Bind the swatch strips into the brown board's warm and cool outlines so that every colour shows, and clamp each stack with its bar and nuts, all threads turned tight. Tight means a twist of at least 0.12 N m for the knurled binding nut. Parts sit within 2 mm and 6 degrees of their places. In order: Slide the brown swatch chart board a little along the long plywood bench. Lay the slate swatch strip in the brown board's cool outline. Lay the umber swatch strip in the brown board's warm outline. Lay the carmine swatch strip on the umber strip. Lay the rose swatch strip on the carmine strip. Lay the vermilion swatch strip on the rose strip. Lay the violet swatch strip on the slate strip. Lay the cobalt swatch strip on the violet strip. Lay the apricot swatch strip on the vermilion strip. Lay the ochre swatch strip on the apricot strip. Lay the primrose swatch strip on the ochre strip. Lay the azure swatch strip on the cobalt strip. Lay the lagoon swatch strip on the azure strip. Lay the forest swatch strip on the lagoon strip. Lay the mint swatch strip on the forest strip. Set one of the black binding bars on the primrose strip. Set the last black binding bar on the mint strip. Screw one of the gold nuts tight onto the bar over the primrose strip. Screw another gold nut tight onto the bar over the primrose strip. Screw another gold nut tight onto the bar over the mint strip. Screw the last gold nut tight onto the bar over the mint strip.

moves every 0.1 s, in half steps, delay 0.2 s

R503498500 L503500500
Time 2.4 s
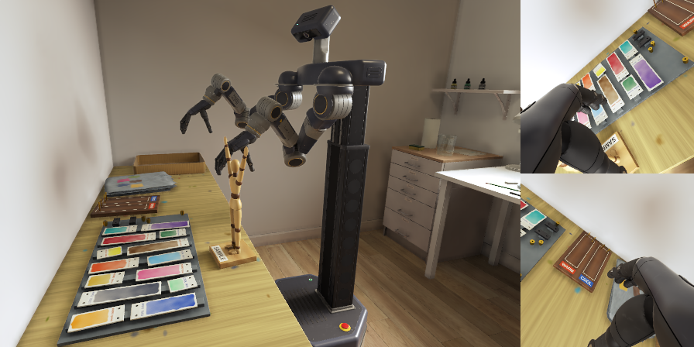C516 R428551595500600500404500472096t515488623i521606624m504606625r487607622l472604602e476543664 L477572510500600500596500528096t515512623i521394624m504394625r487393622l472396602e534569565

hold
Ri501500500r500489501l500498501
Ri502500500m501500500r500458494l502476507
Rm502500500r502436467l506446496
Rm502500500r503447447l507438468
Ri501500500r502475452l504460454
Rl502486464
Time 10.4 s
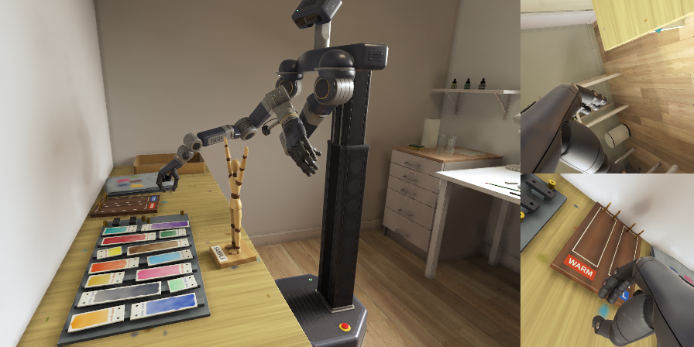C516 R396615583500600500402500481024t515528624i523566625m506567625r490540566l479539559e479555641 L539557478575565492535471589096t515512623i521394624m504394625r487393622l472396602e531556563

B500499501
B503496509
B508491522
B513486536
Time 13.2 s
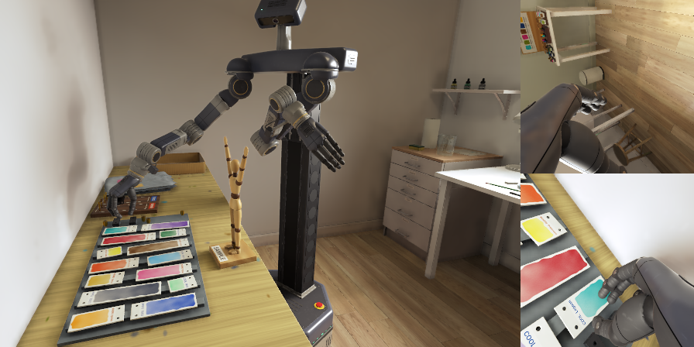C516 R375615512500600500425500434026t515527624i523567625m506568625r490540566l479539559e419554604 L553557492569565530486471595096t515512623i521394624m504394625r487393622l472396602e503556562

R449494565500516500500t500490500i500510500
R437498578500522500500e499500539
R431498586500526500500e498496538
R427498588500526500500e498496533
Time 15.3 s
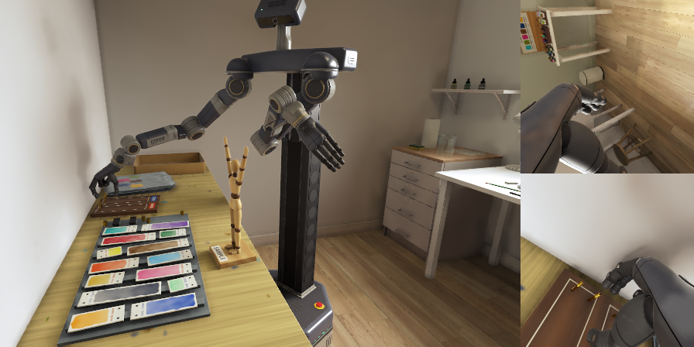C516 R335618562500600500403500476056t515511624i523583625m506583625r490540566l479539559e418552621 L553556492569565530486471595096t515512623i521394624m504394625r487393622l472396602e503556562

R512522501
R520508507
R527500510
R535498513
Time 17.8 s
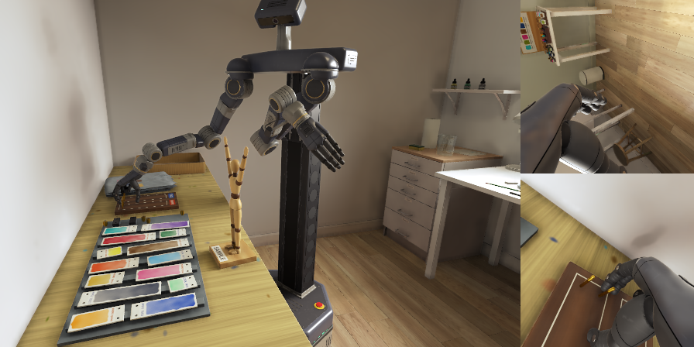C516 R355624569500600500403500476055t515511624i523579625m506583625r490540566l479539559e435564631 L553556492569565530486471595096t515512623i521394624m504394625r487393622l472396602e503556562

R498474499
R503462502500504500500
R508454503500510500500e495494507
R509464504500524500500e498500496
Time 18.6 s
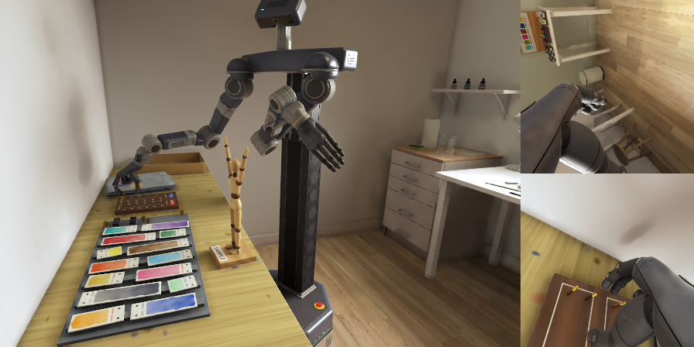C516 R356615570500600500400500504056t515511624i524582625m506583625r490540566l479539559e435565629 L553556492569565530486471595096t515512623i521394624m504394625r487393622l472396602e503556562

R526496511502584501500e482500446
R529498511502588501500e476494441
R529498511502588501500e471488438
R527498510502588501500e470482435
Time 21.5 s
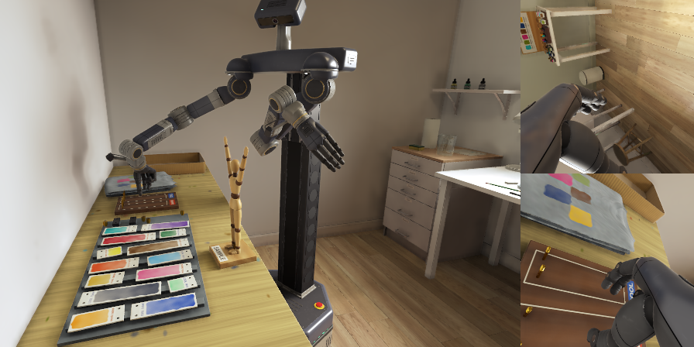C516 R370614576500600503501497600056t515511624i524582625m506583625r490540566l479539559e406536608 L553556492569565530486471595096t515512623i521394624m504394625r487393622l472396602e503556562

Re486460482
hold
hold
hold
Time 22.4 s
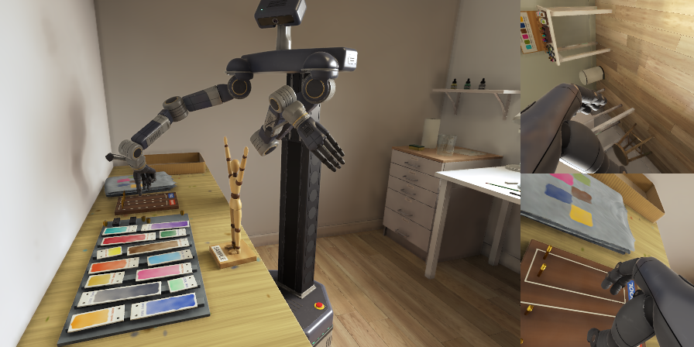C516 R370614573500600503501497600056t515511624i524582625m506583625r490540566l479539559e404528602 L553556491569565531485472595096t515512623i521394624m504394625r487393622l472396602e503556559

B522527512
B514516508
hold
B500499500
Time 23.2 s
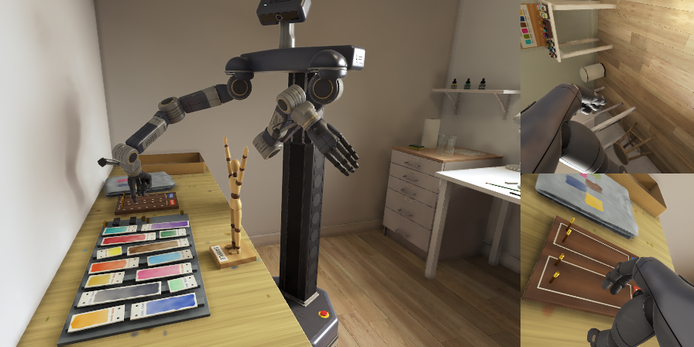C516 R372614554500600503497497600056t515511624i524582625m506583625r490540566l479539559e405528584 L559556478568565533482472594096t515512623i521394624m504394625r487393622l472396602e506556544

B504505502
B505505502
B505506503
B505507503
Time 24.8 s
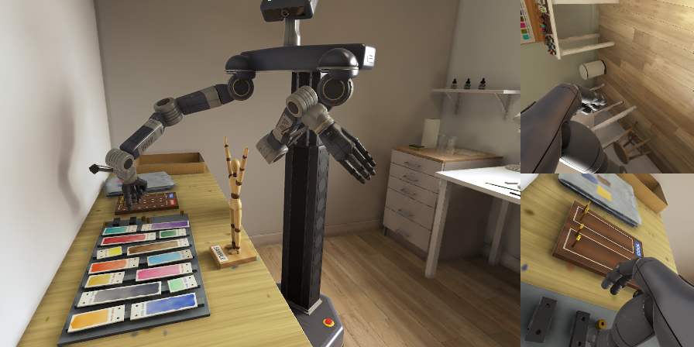C516 R376614530500600503493497600056t515511624i524582625m506583625r490540566l479539559e407528563 L565556462567565536478471593096t515512623i521394624m504394625r487393622l472396602e510556528

B506507504
B505506503
B505506502
B504505502
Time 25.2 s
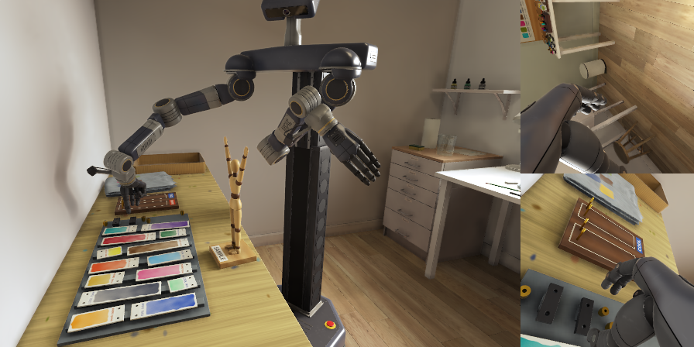C516 R377614525500600503492497600056t515511624i524582625m506583625r490540566l479539559e408528558 L567556459566565537477471593096t515512623i521394624m504394625r487393622l472396602e511556524

B504504502
B503504502
B502503502
B502502501
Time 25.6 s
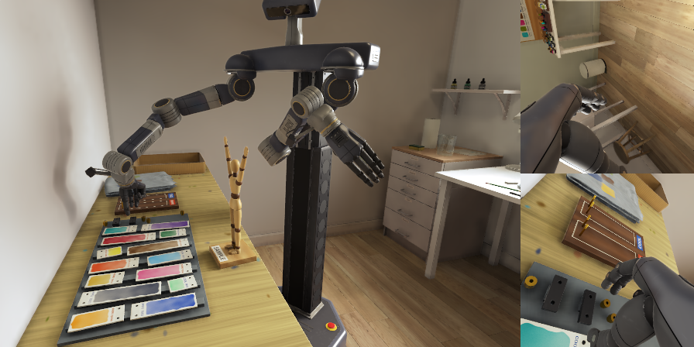C516 R378614521500600503491497600056t515511624i524582625m506583625r490540566l479539559e408528554 L568556456566565537476471593096t515512623i521394624m504394625r487393622l472396602e512556521

hold
B501501500
hold
hold
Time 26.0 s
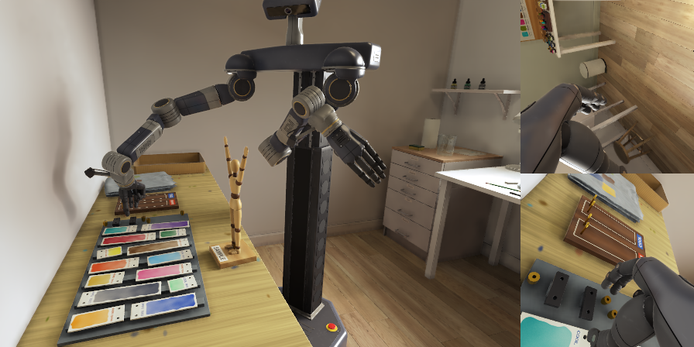C516 R378614520500600503491497600056t515511624i524582625m506583625r490540566l479539559e408528553 L568556455566565537476471593096t515512623i521394624m504394625r487393622l472396602e512556520

B500501500
hold
B501501501
B502501501
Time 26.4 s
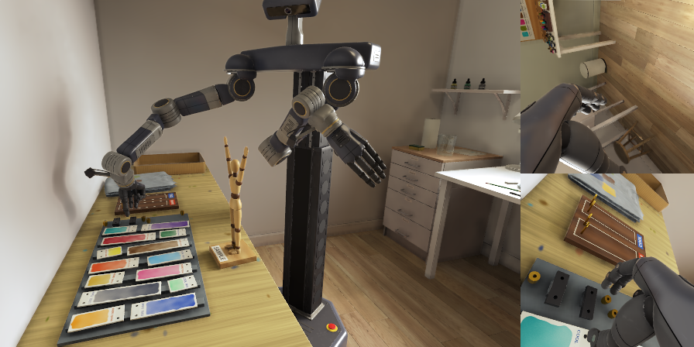C516 R378614520500600503491497600056t515511624i524582625m506583625r490540566l479539559e409528553 L569556455566565537476471593096t515512623i521394624m504394625r487393622l472396602e512556520

B502502501
B501502501
B502502501
B502503501
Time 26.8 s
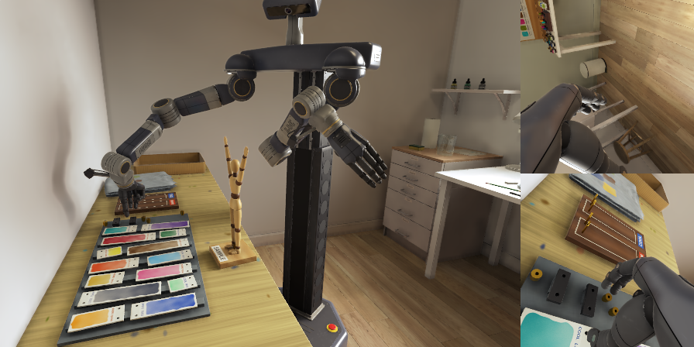C516 R378614518500600503491497600056t515511624i524582625m506583625r490540566l479539559e409528552 L569557454566565538476471593096t515512623i521394624m504394625r487393622l472396602e512556519

B502503501
B502503502
B503503502
B503503501
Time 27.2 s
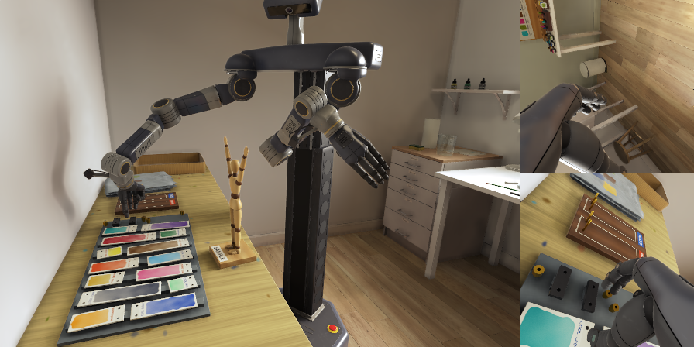C516 R379614516500600503490497599056t515511624i524582625m506583625r490540566l479539559e409528550 L570556453566565538475471592096t515512623i521394624m504394625r487393622l472396602e513556517

B503503501
B503504502
B503504502
B503504502
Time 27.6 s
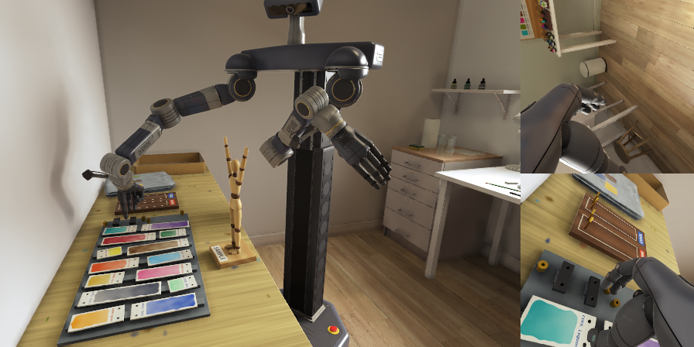C516 R379614513500600503490497599056t515511624i524582625m506583625r490540566l479539559e409528547 L571556451566565538475471592096t515512623i521394624m504394625r487393622l472396602e513556515

B503504502
B503504502
B503504502
B504504502
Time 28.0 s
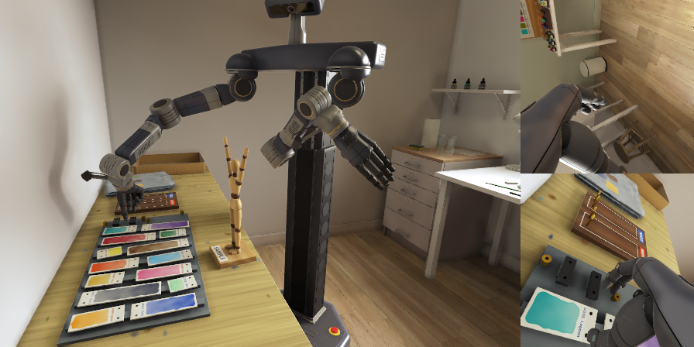C516 R380614510500600503489497599056t515511624i524582625m506583625r490540566l479539559e410528544 L572556449565565539474471592096t515512623i521394624m504394625r487393622l472396602e514556513

B504504502
B503504502
B503504502
B504504502
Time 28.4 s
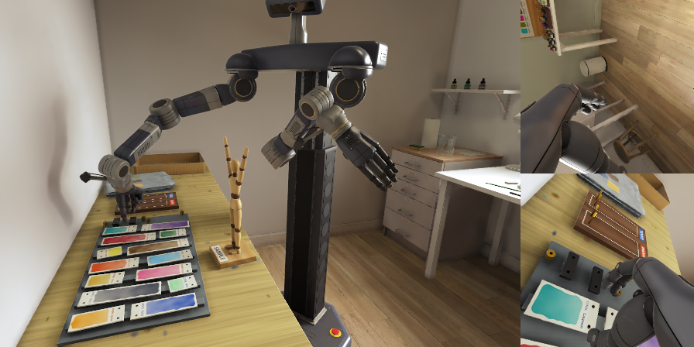C516 R381614507500600503489497599056t515511624i524582625m506583625r490540566l479539559e410528541 L573556447565565539474471592096t515512623i521394624m504394625r487393622l472396602e515556511

B504504502
B503504501
B503504501
B503504502
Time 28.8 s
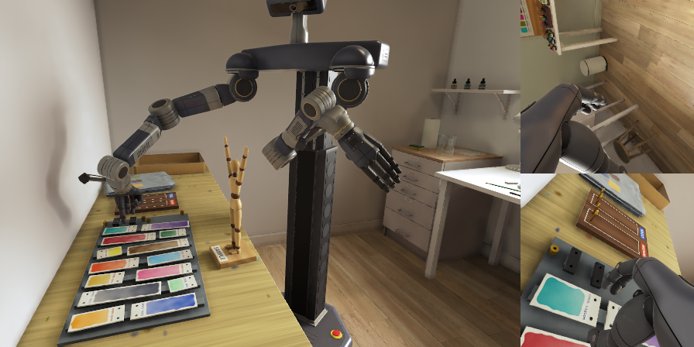C516 R381614504500600503488497599056t515511624i524582625m506583625r490540566l479539559e411528538 L574556445565565539473471592096t515512623i521394624m504394625r487393622l472396602e515556508

B503504502
B503503502
B503503502
B503503502
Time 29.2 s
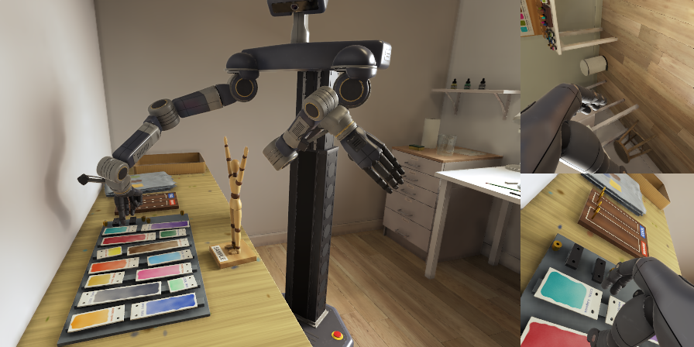C516 R382614501500600503488497599056t515511624i524582625m506583625r490540566l479539559e411528536 L575556443565565540473471592096t515512623i521394624m504394625r487393622l472396602e516556506

B502503501
B502503501
B502503501
B502502501
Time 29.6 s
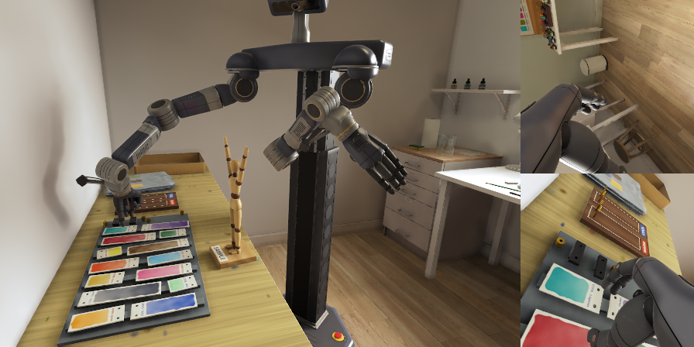C516 R383614499500600503487497599056t515511624i524582625m506583625r490540566l479539559e412528533 L576556442564565540472471592096t515512623i521394624m504394625r487393622l472396602e516556504

B502502501
B502502501
B501502501
B501501501
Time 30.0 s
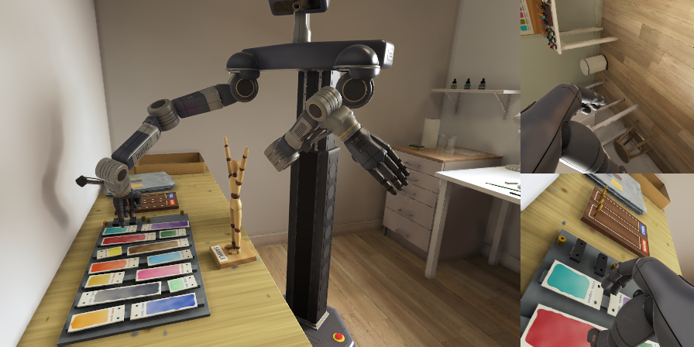C516 R383614497500600503487497599056t515511624i524582625m506583625r490540566l479539559e412528532 L576556441564565540472471592096t515512623i521394624m504394625r487393622l472396602e517556503

B501501500
hold
hold
hold
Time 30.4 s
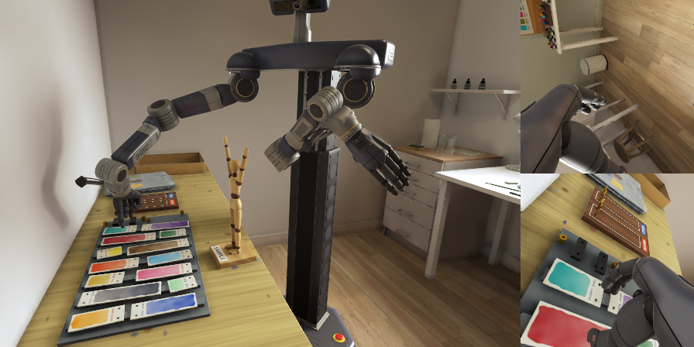C516 R383614497500600503487497599056t515511624i524582625m506583625r490540566l479539559e412528531 L576556440564565540472471592096t515512623i521394624m504394625r487393622l472396602e517556502

B501501501
hold
B501502501
B502502501
B503503501
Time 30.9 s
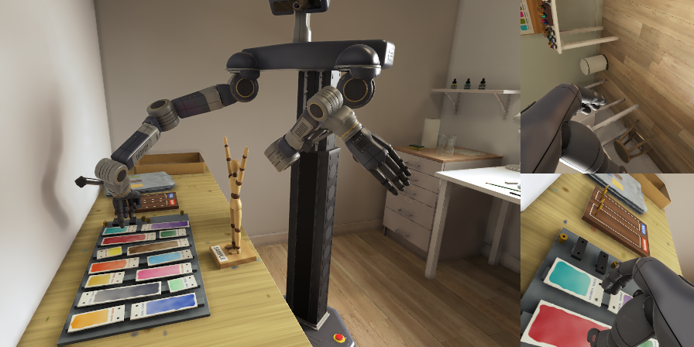C516 R384614496500600503487497599056t515511624i524582625m506583625r490540566l479539559e412528530 L577556440564565540472471592096t515512623i521394624m504394625r487393622l472396602e517556502

B503504502
B503504502
B504505502
B505505502
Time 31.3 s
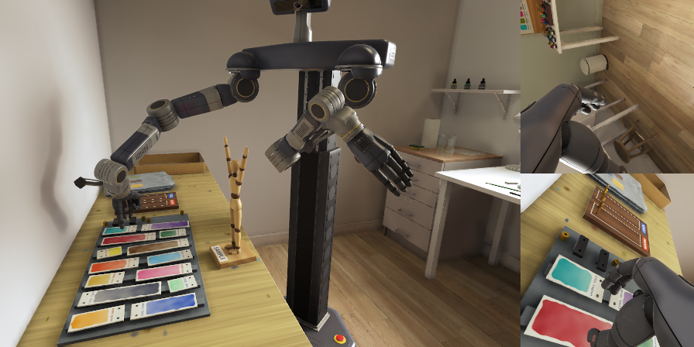C516 R384614493500600503486497599056t515511624i524582625m506583625r490540566l479539559e413528528 L578556438564565541471471591096t515512623i521394624m504394625r487393622l472396602e518556500

B505506503
B505506503
B506507503
B506507504
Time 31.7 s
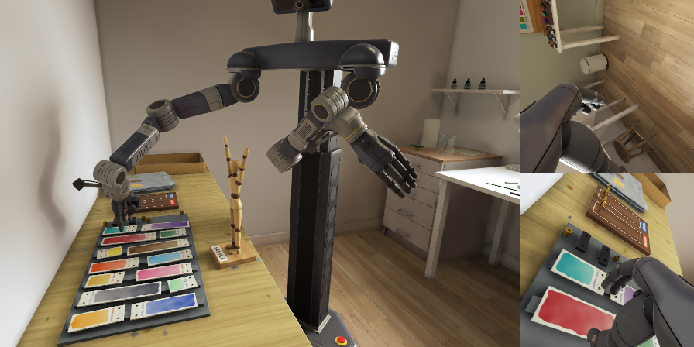C516 R385614489500600503485497599056t515511624i524582625m506583625r490540566l479539559e414528523 L579556436564565541471471591096t515512623i521394624m504394625r487393622l472396602e519556496

B506508504
B506508504
B507508503
B507508504
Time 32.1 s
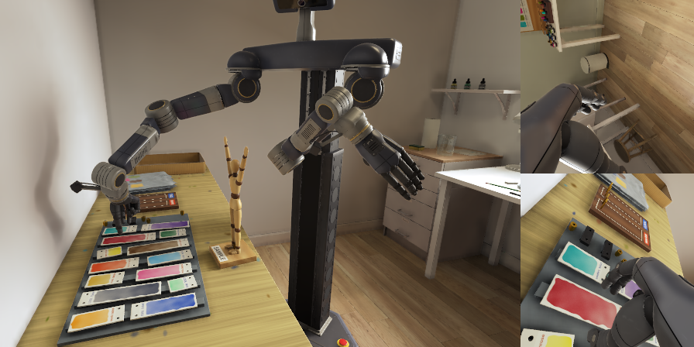C516 R387614483500600503484497599056t515511624i524582625m506583625r490540566l479539559e415528518 L582556431563565542470471591096t515512623i521394624m504394625r487393622l472396602e520556492

B507508504
B507508504
B507508504
B506508504
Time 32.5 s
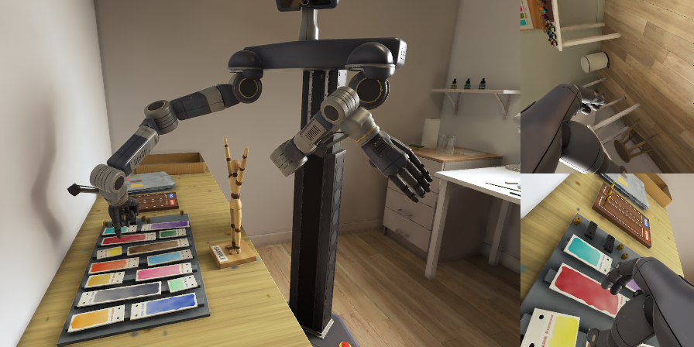C516 R388614477500600503483497599056t515511624i524582625m506583625r490540566l479539559e416528512 L584556428563565543469471590096t515512623i521394624m504394625r487393622l472396602e522556487

B506508503
B506508503
B506507504
B506507504
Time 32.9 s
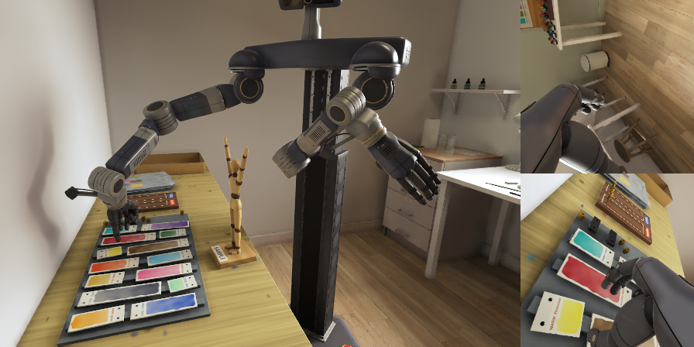C516 R390614471500600503482497598056t515511624i524582625m506583625r490540566l479539559e418528506 L586556424562565543468471590096t515512623i521394624m504394625r487393622l472396602e524556483

B506507503
B505506502
B504505502
B504505503
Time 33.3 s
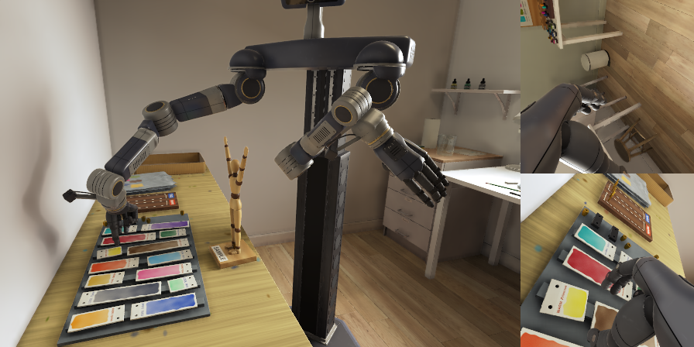C516 R392614466500600503481497598056t515511624i524582625m506583625r490540566l479539559e419528501 L588556421562565544467471590096t515512623i521394624m504394625r487393622l472396602e525556479

B504504502
B503504502
B502503501
B502502501
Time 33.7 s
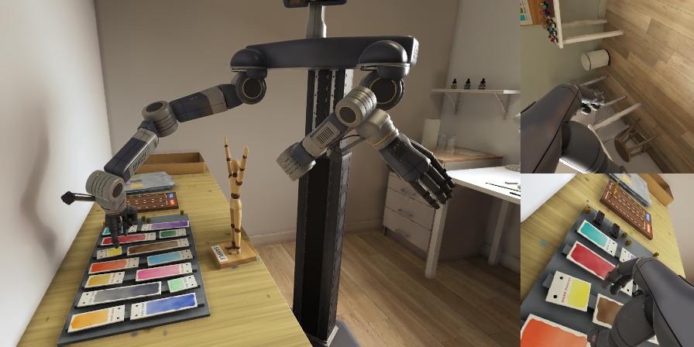C516 R393614462500600503481497598056t515511624i524582625m506583625r490540566l479539559e420528498 L589556419562565544466471590096t515512623i521394624m504394625r487393622l472396602e526556476

B502502501
hold
B502502501
B508509504
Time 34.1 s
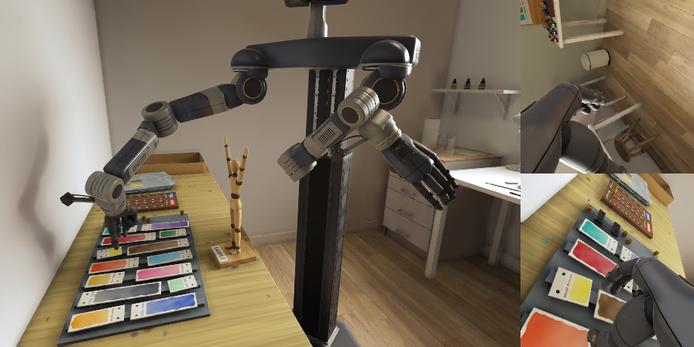C516 R394614460500600503480497598056t515511624i524582625m506583625r490540566l479539559e420528497 L590556418561565545466471589096t515512623i521394624m504394625r487393622l472396602e527556475

B518522510
B526533515
B532539519
B533541519
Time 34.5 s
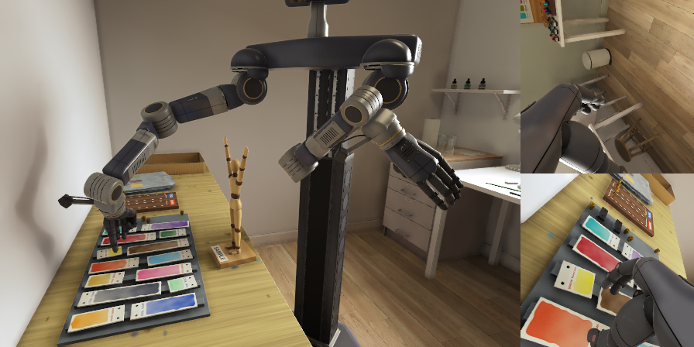C516 R398614447500600503478497597056t515511624i524582625m506583625r490540566l479539559e424528483 L595556410560565546464472589096t515512623i521394624m504394625r487393622l472396602e531556464

B530537517
B523529513
B514517508
hold
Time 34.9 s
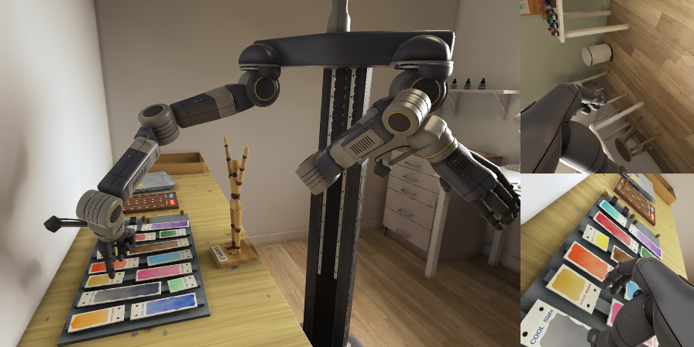C516 R408614420499600504473496596056t515511624i524582625m506583625r490540566l479539559e432528458 L608557392558565550459470586096t515512623i521394624m504394625r487393622l472396602e540556445

hold
hold
hold
hold
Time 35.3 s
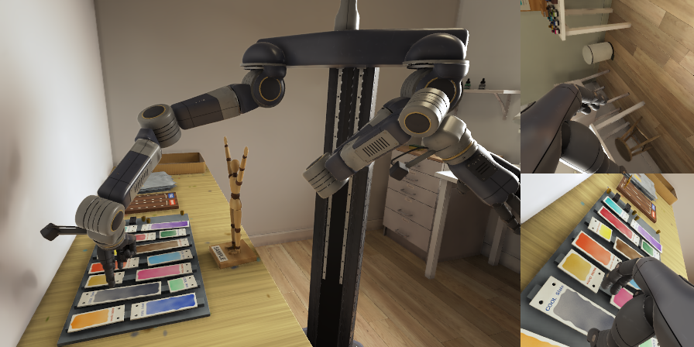C516 R410614418499600503472497596056t515511624i524582625m506583625r490540566l479539559e433528456 L609556391557565549459471586096t515512623i521394624m504394625r487393622l472396602e541556443

hold
hold
hold
hold
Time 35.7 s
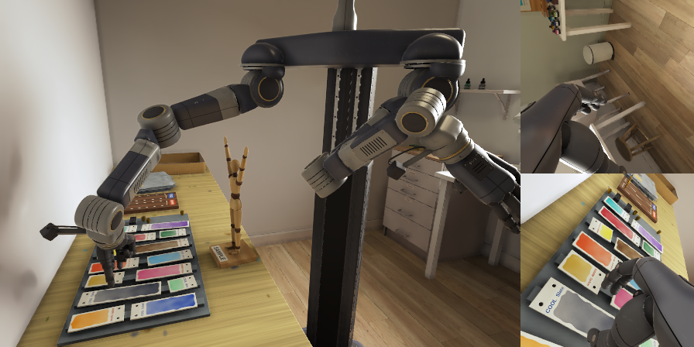C516 R410614416499600503472497596056t515511624i524582625m506583625r490540566l479539559e433528455 L609557390557565550459471586096t515512623i521394624m504394625r487393622l472396602e541556443

hold
R503518500
R504538501
R504548501
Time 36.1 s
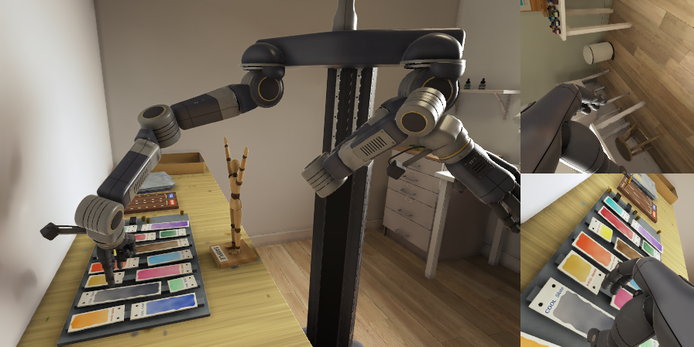C516 R409615417499600503472497596056t515511624i524582625m506583625r490540566l479539559e434529455 L609556391557565549459471586096t515512623i521394624m504394625r487393622l472396602e541556443

R503544502
R503532502
R503518500
R503512500
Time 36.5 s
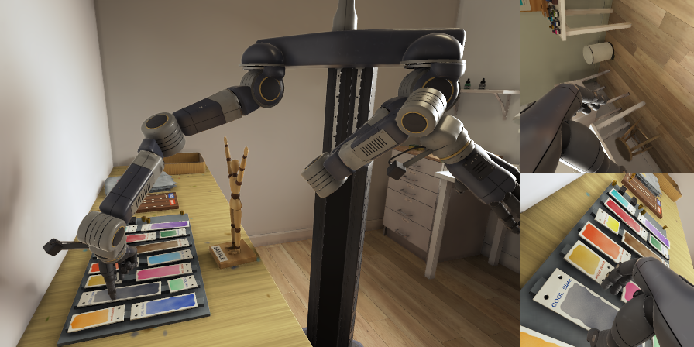C516 R410625417499600503472497596056t515511624i524582625m506583625r490540566l479539559e437535452 L609556390557565549459471586096t515512623i521394624m504394625r487393622l472396602e541556443

R502510501
R502508501
R504504501
hold
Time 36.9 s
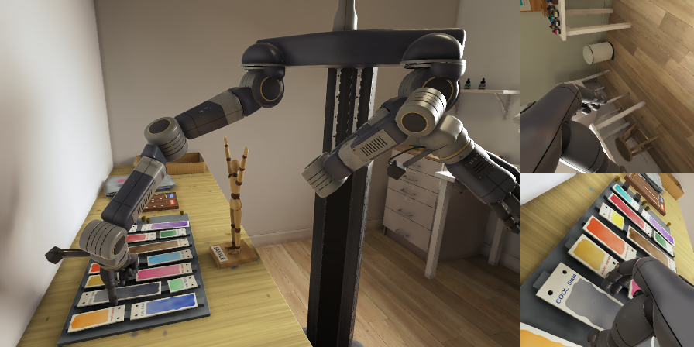C516 R410628417499600503472497596056t515511624i524582625m506583625r490540566l479539559e439537451 L609556391557565549459471586096t515512623i521394624m504394625r487393622l472396602e541556443

R502498501
Rt500505500i500496500m500496500
Ri500495500m500495500
Rt500505500
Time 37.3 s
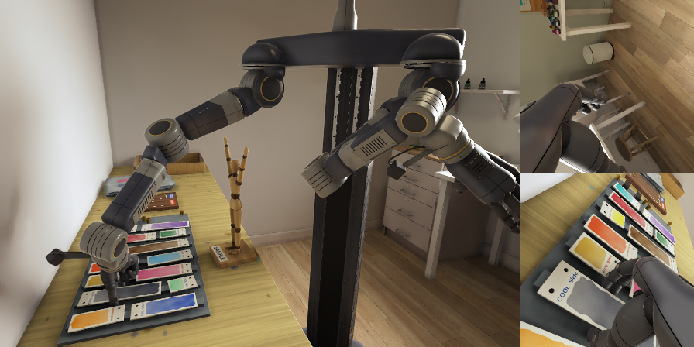C516 R410628417499600503472497596055t515512624i524581625m506582625r490540566l479539559e439537451 L609556391557565549459471586096t515512623i521394624m504394625r487393622l472396602e541556443

Rt500502500i499499500m501500500
Rt500504500r500501498l500500499
Rr500500497l500500497
R502496501i500498501m500499500
R502484501m499498500r500500497
R502468501
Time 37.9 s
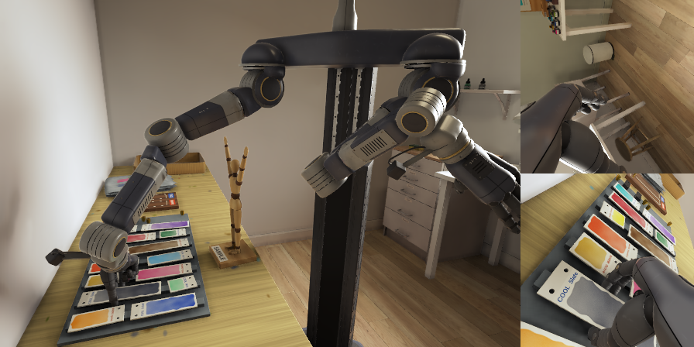C516 R410628417499600503472497596052t515514625i523580625m507581625r490540564l478539558e439537451 L609556391557565549459471586096t515512623i521394624m504394625r487393622l472396602e541556443

R503452502e480470515
R503444502e478466514
R503450502e483470510
R502462501
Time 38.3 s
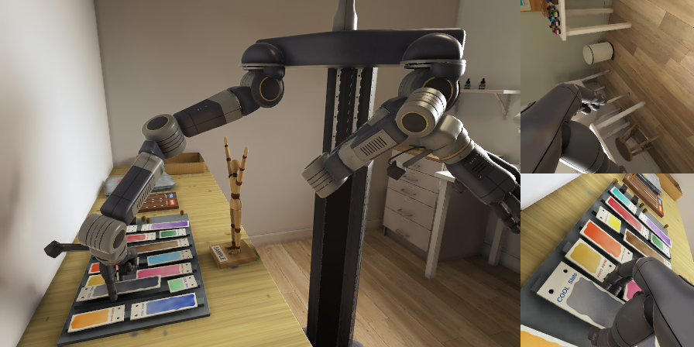C516 R410621417499600503472497596051t515514625i524580626m506580625r490540562l478539556e435531454 L609556391557565550459471586096t515512623i521394624m504394625r487393622l472396602e541556443

R502478501
hold
hold
hold
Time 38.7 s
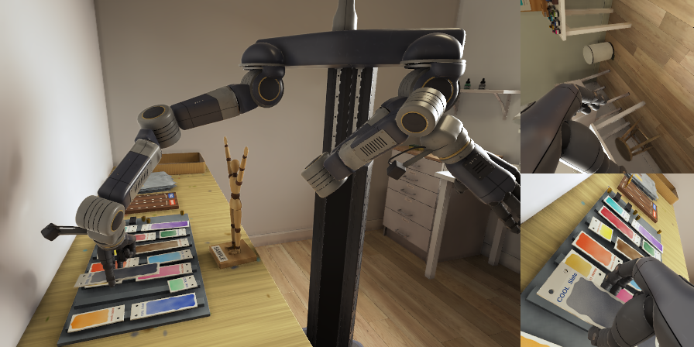C516 R410614417499600503472497596051t515514625i524580626m506580625r490540562l478539556e433528456 L609556391557565549459471586096t515512623i521394624m504394625r487393622l472396602e541556443

hold
hold
R503498500
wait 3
R502492501 L502496501
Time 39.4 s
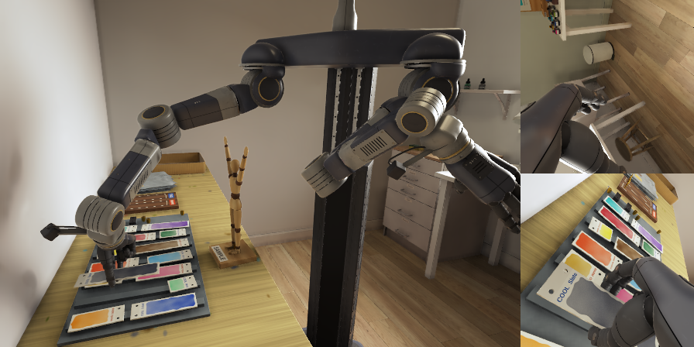C516 R410614417499600503472497596051t515514625i524580626m506580625r490540562l478539556e433528455 L609556391557565549459471586096t515512623i521394624m504394625r487393622l472396602e541556443

R502480501e500482500 L502482501e498482499
R503464500e500466500 L504466501e500466497
R504454501e500458500 L504456501e498456496
R504452501e500458500 L504454501e496456495
R502458501e501460498 L503460502e500460500
